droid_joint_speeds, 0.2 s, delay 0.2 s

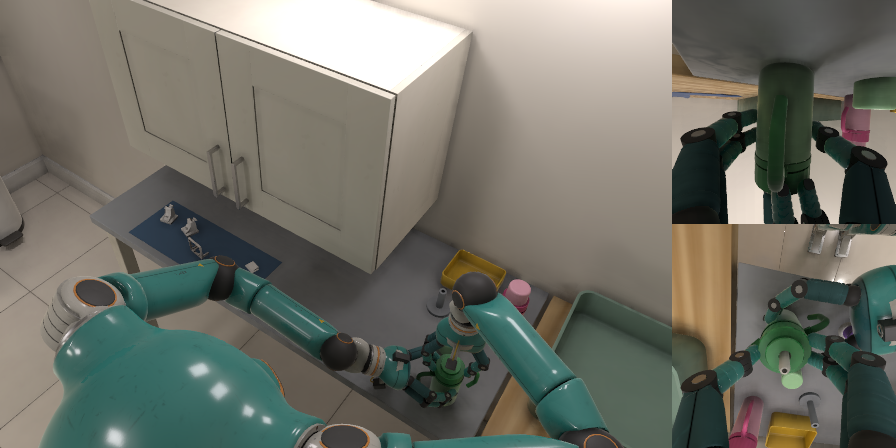R joints 79 82 -55 119 -89 89 136, 433 -281 114, 2 0 -100, -17 99 -1, 48, tips 0 -33 145, 12 33 146, -12 32 146. L joints 78 15 -78 95 -2 -37 -24, 432 -279 62, 43 -84 -33, 89 46 1, 50, tips 0 34 145, 12 -34 146, -12 -32 146. Torso joints 436. Base. Camera -194 -353 1063, 63 34 -70, 51 -86 3

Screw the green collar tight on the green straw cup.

[0.00, -0.01, 0.01, 0.00, 0.00, 0.00, 0.50, 0.73, 0.000, 0.000, 0.000, 0.000, 0.000, 0.000, 0.000, 0.000, 0.000, 0.00, 0.00, 0.00, 0.00, 0.00, 0.00, 0.00, 0.72, 0.000, 0.000, 0.000, 0.000, 0.000, 0.000, 0.000, 0.000, 0.000, 0.000, 0.000, 0.000, 0.00]
